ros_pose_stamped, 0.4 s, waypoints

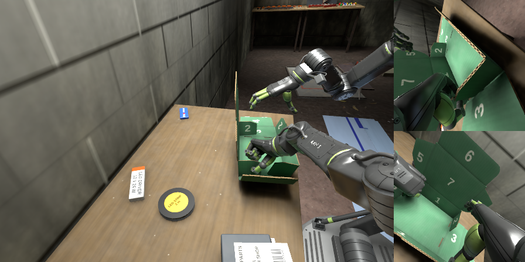R 444 -116 928, 11 4 -99, 97 21 11, 96, tips 15 -34 109, 21 127 108, 4 126 110, -14 121 110, -31 107 99. L 496 108 832, 54 30 -79, -29 94 17, 0, tips 17 -35 107, 20 -49 106, 7 -46 63, -10 -43 56, -22 -42 51. Base. Camera 472 654 1356, 28 -78 -56, -95 -30 -6
right_pose: {position: {x: 0.4443, y: -0.1164, z: 0.9280}, orientation: {x: 0.626, y: 0.778, z: 0.048, w: 0.029}}
right_gripper: {position: 0.0960}
right_thumb: {thumb_x: 0.0150, thumb_y: -0.0341, thumb_z: 0.1093}
right_index: {index_x: 0.0205, index_y: 0.1268, index_z: 0.1083}
right_middle: {middle_x: 0.0041, middle_y: 0.1256, middle_z: 0.1104}
right_ring: {ring_x: -0.0141, ring_y: 0.1211, ring_z: 0.1104}
right_little: {little_x: -0.0306, little_y: 0.1071, little_z: 0.0988}
left_pose: {position: {x: 0.4959, y: 0.1075, z: 0.8324}, orientation: {x: -0.113, y: 0.938, z: 0.124, w: 0.303}}
left_gripper: {position: 0.0000}
left_thumb: {thumb_x: 0.0167, thumb_y: -0.0348, thumb_z: 0.1072}
left_index: {index_x: 0.0198, index_y: -0.0485, index_z: 0.1065}
left_middle: {middle_x: 0.0066, middle_y: -0.0460, middle_z: 0.0635}
left_ring: {ring_x: -0.0098, ring_y: -0.0429, ring_z: 0.0558}
left_little: {little_x: -0.0219, little_y: -0.0420, little_z: 0.0506}
base: {forward: 0.0000, left: 0.0000, turn_left: 0.000}

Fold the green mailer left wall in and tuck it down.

right_pose: {position: {x: 0.4460, y: -0.1176, z: 0.9221}, orientation: {x: 0.626, y: 0.778, z: 0.048, w: 0.030}}
right_thumb: {thumb_x: 0.0149, thumb_y: -0.0323, thumb_z: 0.1101}
right_index: {index_x: 0.0212, index_y: 0.1242, index_z: 0.1113}
right_middle: {middle_x: 0.0043, middle_y: 0.1249, middle_z: 0.1126}
right_ring: {ring_x: -0.0126, ring_y: 0.1246, ring_z: 0.1096}
right_little: {little_x: -0.0287, little_y: 0.1183, little_z: 0.0910}
left_pose: {position: {x: 0.4950, y: 0.1086, z: 0.8293}, orientation: {x: -0.113, y: 0.938, z: 0.127, w: 0.301}}
left_thumb: {thumb_x: 0.0187, thumb_y: -0.0598, thumb_z: 0.0892}
left_index: {index_x: 0.0247, index_y: -0.0280, index_z: 0.0882}
left_middle: {middle_x: 0.0066, middle_y: -0.0456, middle_z: 0.0628}
left_ring: {ring_x: -0.0099, ring_y: -0.0423, ring_z: 0.0561}
left_little: {little_x: -0.0212, little_y: -0.0412, little_z: 0.0512}
base: {forward: -0.0001, left: 0.0000, turn_left: 0.000}
